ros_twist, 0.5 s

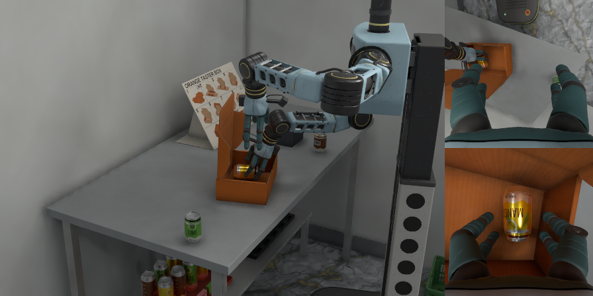R 448 -63 47, 44 -15 -89, 15 -96 24, 76, tips 19 -47 131, 19 45 131, -19 44 131, -19 -44 131. L 381 257 311, 0 -26 -97, 1 97 -26, 112, tips 19 66 131, 19 -66 131, -19 -66 131, -19 66 131. Base. Camera 126 1829 922, 21 -90 -38, -98 -22 0

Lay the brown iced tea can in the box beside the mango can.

right_twist: {linear: {x: -0.062, y: -0.031, z: 0.166}, angular: {x: -0.29, y: 0.09, z: 0.43}}
right_gripper: {position: 0.086}
right_thumb: {thumb_x: 0.000, thumb_y: 0.006, thumb_z: 0.001}
right_index: {index_x: 0.000, index_y: -0.004, index_z: 0.001}
right_middle: {middle_x: 0.000, middle_y: 0.000, middle_z: 0.000}
right_ring: {ring_x: 0.000, ring_y: 0.000, ring_z: 0.000}
left_twist: {linear: {x: -0.001, y: 0.000, z: 0.000}, angular: {x: 0.00, y: 0.00, z: 0.00}}
left_gripper: {position: 0.112}
left_thumb: {thumb_x: 0.000, thumb_y: 0.000, thumb_z: 0.000}
left_index: {index_x: 0.000, index_y: 0.000, index_z: 0.000}
left_middle: {middle_x: 0.000, middle_y: 0.000, middle_z: 0.000}
left_ring: {ring_x: 0.000, ring_y: 0.000, ring_z: 0.000}
cmd_vel: {linear: {x: 0.000, y: 0.000}, angular: {z: 0.000}}
